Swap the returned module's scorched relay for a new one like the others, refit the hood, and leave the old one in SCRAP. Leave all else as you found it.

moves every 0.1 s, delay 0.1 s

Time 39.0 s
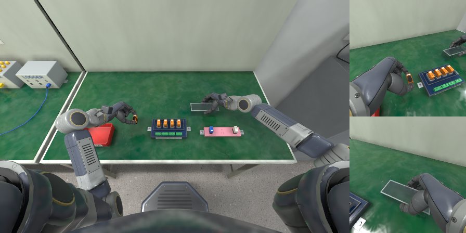C558 R540646357447585495491500600047t515516624i521578626m504577625r487576622l472575609e612592268 L453629330554584500500500400013t515472624i515434626m507455562r490457556l478458551e444631243 E500557

R491458495e508481505
R480463488e505483507
R468474482
R460485479500501500500
R456493477
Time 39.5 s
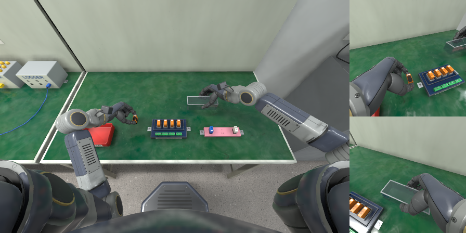C558 R531629353447585495491500600047t515516624i521578626m504577625r487576622l472575609e615585271 L453629330554584500500500400013t515472624i515434626m507455562r490457556l478458551e444631243 E500557

R455496476
R456496477e482517516
R456496477e479516518
R457498476e475517518
R460503478e474518515
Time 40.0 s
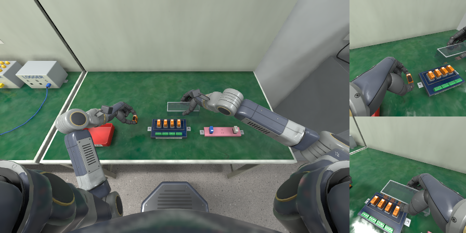C558 R507626341447585496492500600047t515516624i521578626m504577625r487576622l472575609e606594279 L453629330554584500500500400013t515472624i515434626m507455562r490457556l478458551e444631243 E500557

R466509481e475518511
R479518488e484516501
R493526495e493514492
R500524499500501501500e498510490 Lt502485496
R501518499e499507493
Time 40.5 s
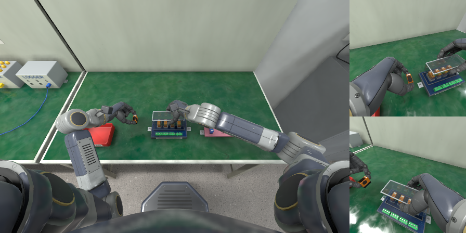C558 R493634333447585496492500600047t515516624i521578626m504577625r487576622l472575609e596603282 L454629330554584500500500400013t515472624i515434626m507455562r490457556l478458551e444631243 E500557

R501511499
R500505499
R500501499t499519496r501497499
hold
hold
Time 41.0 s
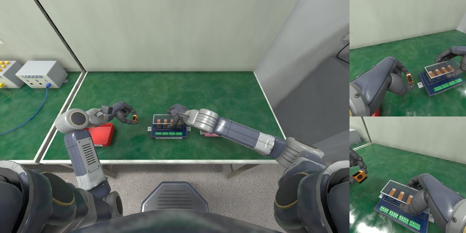C558 R493639333447584496493500600047t515516624i521578626m504577625r487576622l472575609e596605279 L453629330554584500500500400013t515472624i515434626m507455562r490457556l478458551e444631243 E500557

hold
R500502499
R499506498501499500500
R499508498
R500507499
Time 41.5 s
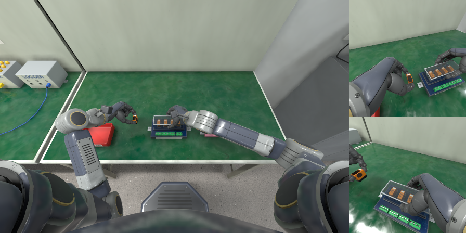C558 R493641333447584496492499600047t515516624i521578626m504577625r488576622l472575609e595606279 L453629330554584500500500400013t515472624i515434626m507455562r490457556l478458551e444631243 E500557

R501504499
R501503499
hold
hold
R500505499t500530493i499484497m500492498r500496500l500499500
R500508499t502541487i499477495m500489497r500495499l500498500
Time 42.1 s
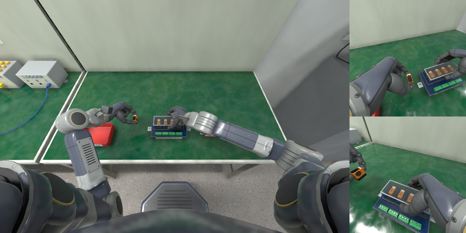C558 R493642333446584496492499600047t515516624i521578626m504577625r488576621l472575609e595607278 L453629330554584500500500400013t515472624i515434626m507455562r490457556l478458551e444631244 E500557

R500510499t502542486
R500513500t502543485i499476494m500488497r500494499l500498500
R500515500t503543485r500495499l500497500
R501517500
R500517500
